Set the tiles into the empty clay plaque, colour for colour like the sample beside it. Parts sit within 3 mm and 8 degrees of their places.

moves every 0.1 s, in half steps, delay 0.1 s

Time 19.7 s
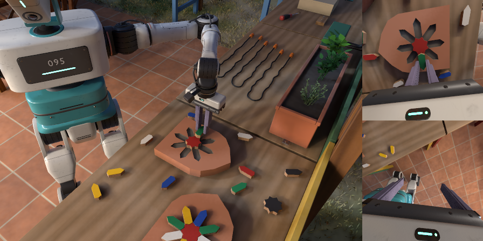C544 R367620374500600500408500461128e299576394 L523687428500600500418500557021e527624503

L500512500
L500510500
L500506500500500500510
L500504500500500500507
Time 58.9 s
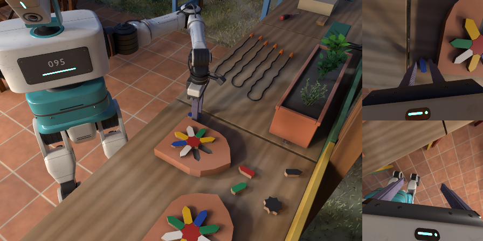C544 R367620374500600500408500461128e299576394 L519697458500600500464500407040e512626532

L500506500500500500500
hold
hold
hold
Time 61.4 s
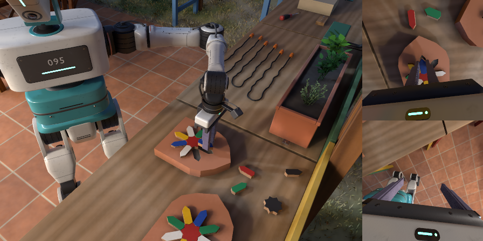C544 R367620374500600500408500461128e298575394 L526686408500600500443500418021e530624483

L504502498
L504502494
L502506496
L500510498
L500512500
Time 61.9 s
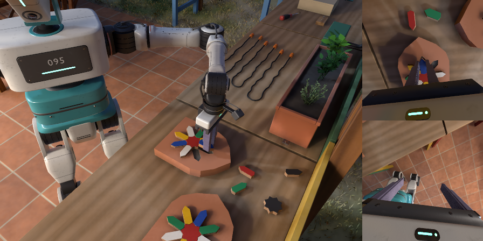C544 R367620374500600500408500461128e298575394 L527687407500600500443500418021e530624483

L500514500
L500514500
L500514500
L500510500
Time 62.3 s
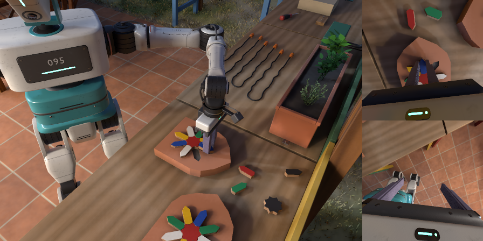C544 R367620374500600500408500461128e298575394 L527689407500600500443500418021e530624483

L500506500500500500510
L500502500500500500507
hold
L500500500
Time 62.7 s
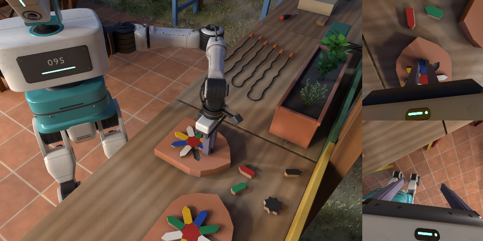C544 R367620374500600500408500461128e298575394 L527691407500600500443500418021e530625483

hold
hold
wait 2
L500488500
L502476496500500500512
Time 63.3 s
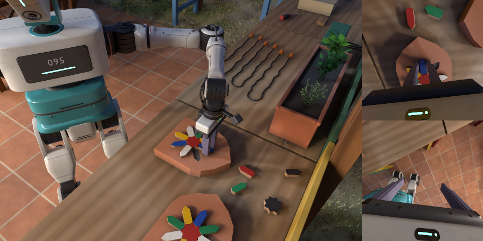C544 R367620374500600500408500461128e298575394 L527691407500600500443500418028e530625483

L513464481500490502500
L529460462500478502500
Re500502500 L540468449500460500500e496482446
L547482441500446498500
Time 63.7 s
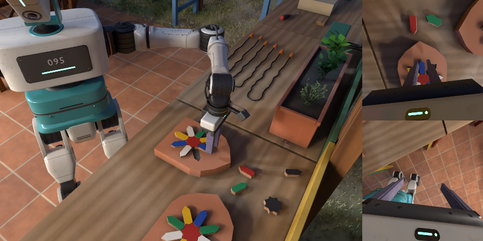C544 R367620374500600500408500461128e298575394 L531684403499600500450499413034e530623478

L549492438500438498500
L549498438500436500500
L549506438500436500500
L549512438500436498500
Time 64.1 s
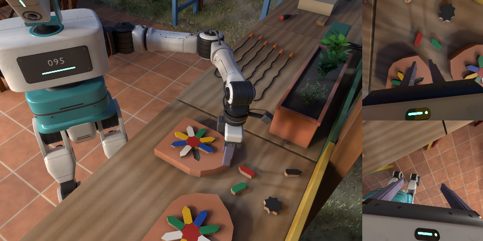C544 R367620374500600500408500461128e299576394 L540681391499600500487500401040e527621463

L544522443500440496500
L538530453498446498500
L524530470498462498500
L511522487500478498500
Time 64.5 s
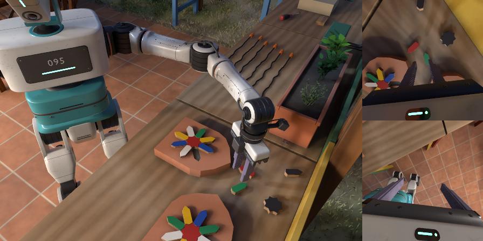C544 R367620374500600500408500461128e299576394 L549685379499600501533501406040e521622446

L504514496500490498500
hold
hold
hold
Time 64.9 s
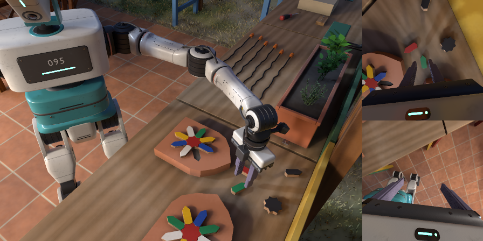C544 R367620374500600500408500461128e299576394 L552689376500600500547500412040e519623443

L502514498
L504528496
L504536498
L502534500
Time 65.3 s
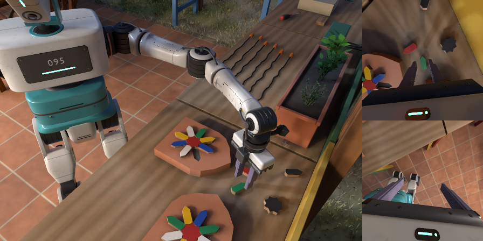C544 R367620374500600500408500461128e299576394 L552692376500600500547500412040e519625442

L500526500
L500520500500500500474
L500512500
hold
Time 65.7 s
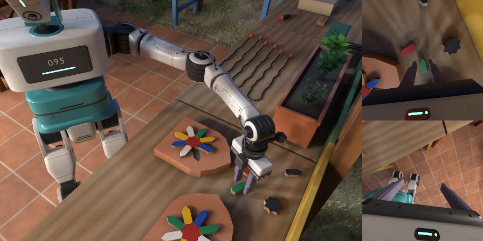C544 R367620374500600500408500461128e299576394 L553697375500600500547500412040e518628442

hold
L500500500
hold
hold
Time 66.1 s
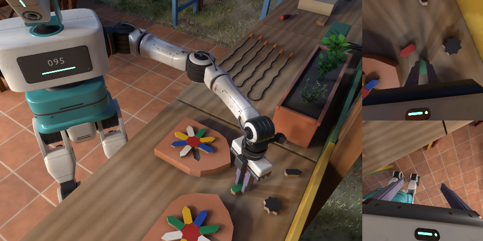C544 R367620374500600500408500461128e299576394 L553698375500600500547500412021e518628442

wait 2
L500490500500500500490
L500474500500502500500
L500452500498512500500
L496438502500526500500
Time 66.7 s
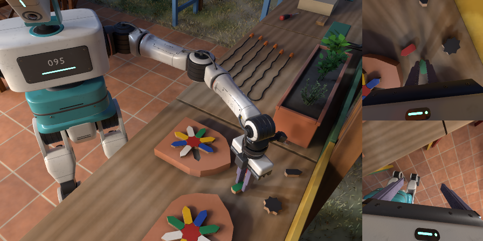C544 R367620374500600500408500461128e299576394 L553697375500600500547500412021e519627442

L481438513500546500500
L466448523500564500500
L457464535500572500500
L449476540502574502500
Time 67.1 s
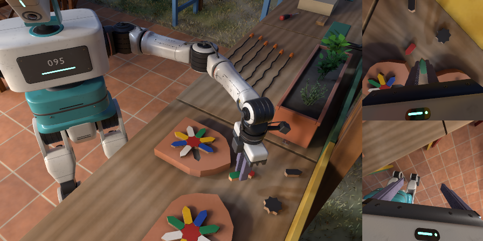C544 R367620374500600500408500461128e299576394 L549683378501600500514500401021e522621449

L445484542502576502500
L443490542502576502500
L443496542500574502500e514496549
L443500542500574502500
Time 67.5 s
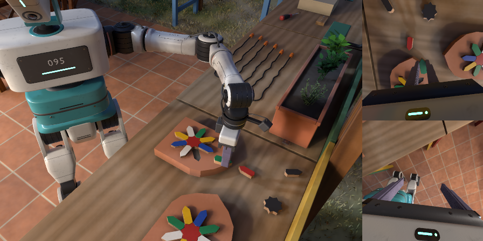C544 R367620374500600500408500461128e299576394 L537679387501600500457500410021e527621461

L443504544502576502500
L443512542502574502500
L447520540502570502500
L453524535502562502500
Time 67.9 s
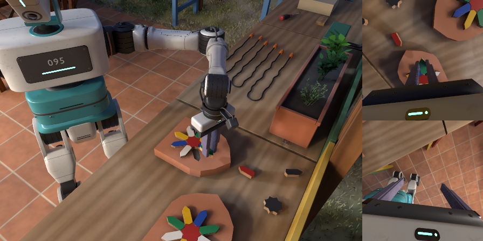C544 R367620374500600500408500461128e299576394 L524680397501600500415500448021e529621471

L468524522500544502500
L485522511500526502500
L496512504500512500500
L500504502500504500500
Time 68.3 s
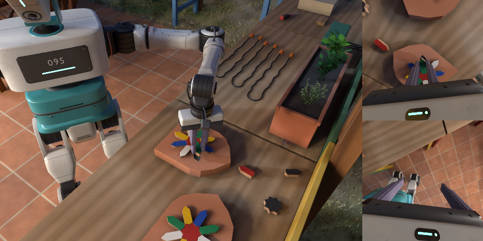C544 R367620374500600500408500461128e299576394 L517685402500600500402500481021e530623476

L500500500
hold
hold
hold
L500502496
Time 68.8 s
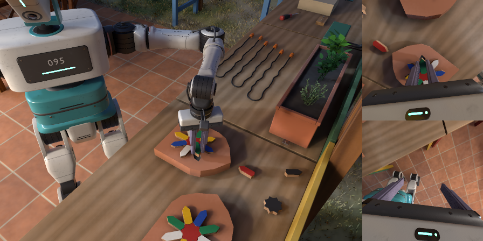C544 R367620374500600500408500461128e299576394 L517686402500600500402500482021e530623476

L501504492
L500506494
L500508498
L500512500
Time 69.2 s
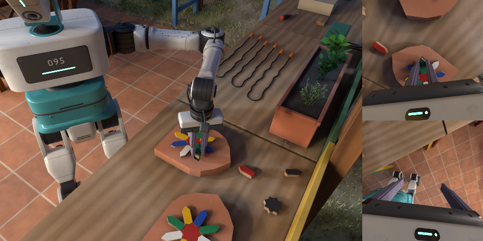C544 R367620374500600500408500461128e299576394 L517687401500600500402500482021e530624475

L500514500
L500514500
L500514500
L500510500
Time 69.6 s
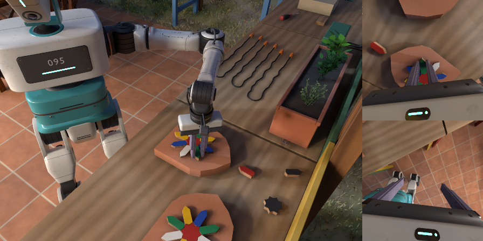C544 R367620374500600500408500461128e299576394 L517689401500600500402500482021e530624475

L500506500500500500510
L500504500500500500507
hold
hold
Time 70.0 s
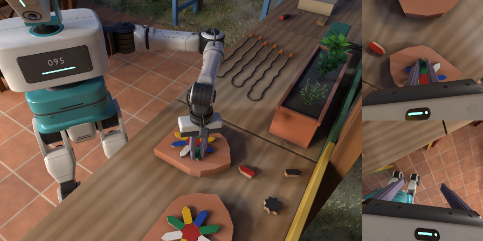C544 R367620374500600500408500461128e299576394 L517691401500600500402500482031e530625475

hold
hold
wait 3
L500488500
L500472500
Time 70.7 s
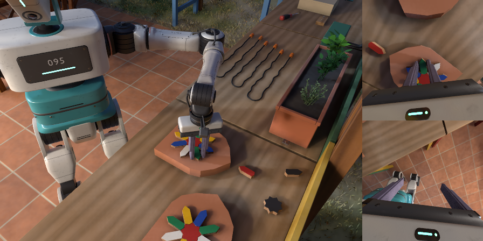C544 R367620374500600500408500461128e299576394 L517691401500600500402500482028e530625475

L500448502
L498428504502500500540e498472496
L487412515502500500540
L476404530500500500540
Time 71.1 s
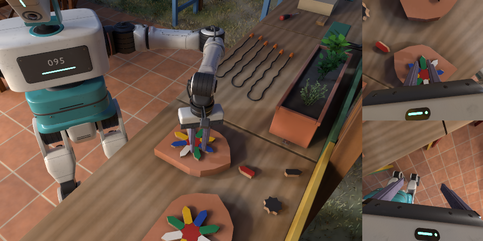C544 R367620374500600500408500461128e299576394 L517680401500600500402500482028e530621475

L462414549500500500540
L451434562500500500540
L451458562
L458478555
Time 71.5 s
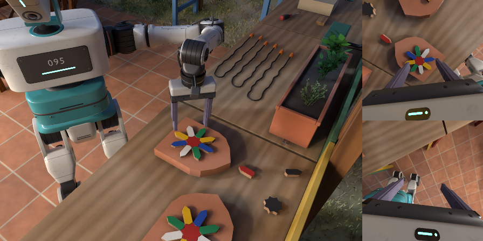C544 R367620374500600500408500461128e299576394 L509662411500600499402500483098e530617481

L469490538
L480498525
L491500511
hold
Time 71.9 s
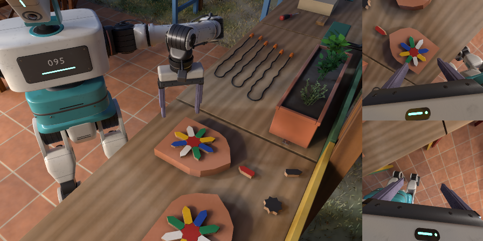C544 R367620374500600500408500461128e299576394 L502658420500600499402500482100e530617486

hold
hold
hold
hold
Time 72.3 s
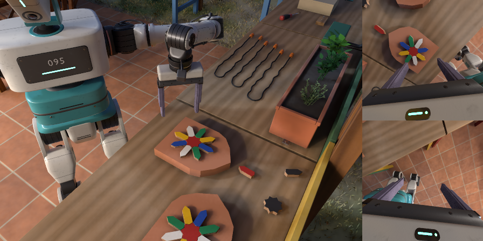C544 R367620374500600500408500461128e299576394 L502658421500600500402500482100e530617486

hold
hold
hold
hold
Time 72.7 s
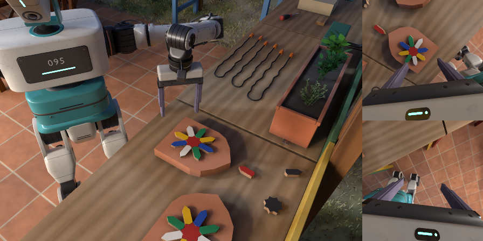C544 R367620374500600500408500461128e299576394 L502659421500600500402500482100e530617486

hold
hold
hold
hold
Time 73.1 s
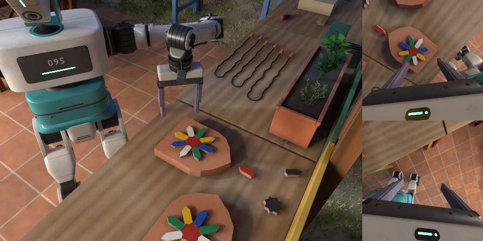C544 R367620374500600500408500461128e299576394 L502659421500600500402500482100e530617486

done
